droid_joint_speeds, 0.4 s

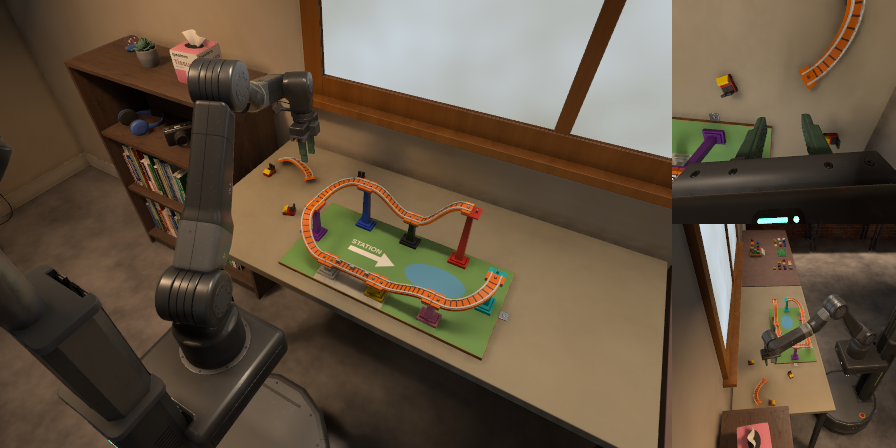R joints -19 51 57 -3 75 -79, 672 135 951, -3 -7 -100, 99 17 -4, 43. Torso joints 437. Base. Camera -219 -522 1706, 61 38 -70, 51 -86 -2

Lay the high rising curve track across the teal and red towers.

[-0.04, 0.56, -0.83, 0.21, 0.35, 0.71, 0.61, 0.000, 0.000, 0.000, 0.000]
